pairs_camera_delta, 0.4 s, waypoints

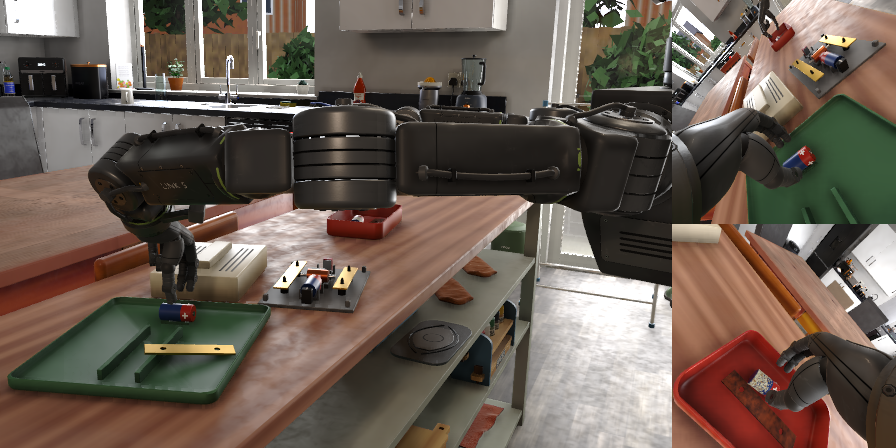R 48 -45 1412, -2 97 24, -98 -6 19, 34, tips 13 16 105, 20 63 105, 5 63 105, -8 34 55, -18 33 50. L -214 88 881, -1 97 24, -13 23 -96, 36, tips 12 -15 104, 20 -63 105, 5 -64 105, -9 -34 56, -18 -33 50. Camera 346, 1 -97 -23

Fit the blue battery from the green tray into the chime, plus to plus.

R: position x=+0 y=+0 z=+0 thumb thumb_x=+0 thumb_y=+0 thumb_z=+0 index index_x=+0 index_y=+0 index_z=+0 middle middle_x=+0 middle_y=+0 middle_z=+0 ring ring_x=+0 ring_y=+0 ring_z=+0 little little_x=+0 little_y=+0 little_z=+0 | L: position x=-1 y=+27 z=+6 rotation rx=-0.6 ry=-0.1 rz=+0.3 grip=+1 thumb thumb_x=+0 thumb_y=+0 thumb_z=+0 index index_x=+0 index_y=+0 index_z=+0 middle middle_x=+0 middle_y=+0 middle_z=+0 ring ring_x=+0 ring_y=+0 ring_z=+0 little little_x=+0 little_y=+0 little_z=+0
